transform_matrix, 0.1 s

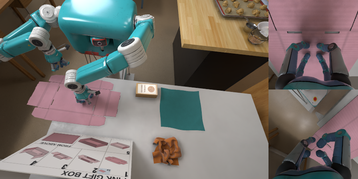R 292 -203 839, -1 1 -100, 100 -1 -1, 6, tips 0 0 123, 19 0 91, 0 19 91, -19 0 91. L 454 -13 775, 0 1 -100, 71 71 1, 30, tips 0 22 123, 22 0 123, 0 -21 123, -21 0 123. Base. Camera 726 267 1488, -47 -1 -88, -13 99 5
right matrix: 0.005 1.000 -0.009 0.292 1.000 -0.005 0.011 -0.203 0.011 -0.009 -1.000 0.839; gripper: 0.006; thumb: 0.000 0.000 0.123; index: 0.019 0.000 0.091; middle: 0.000 0.019 0.091; ring: -0.019 0.000 0.091
left matrix: -0.708 0.706 -0.001 0.454 0.706 0.708 0.008 -0.013 0.006 0.005 -1.000 0.775; gripper: 0.030; thumb: 0.000 0.022 0.123; index: 0.022 0.000 0.123; middle: 0.000 -0.021 0.123; ring: -0.021 0.000 0.123
base: 0.000 0.000 0.000

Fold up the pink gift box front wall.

right index: 0.019 0.000 0.092; ring: -0.019 0.000 0.092
left matrix: -0.707 0.707 -0.001 0.454 0.707 0.707 0.008 -0.013 0.007 0.005 -1.000 0.770; thumb: 0.000 0.021 0.123; middle: 0.000 -0.022 0.124
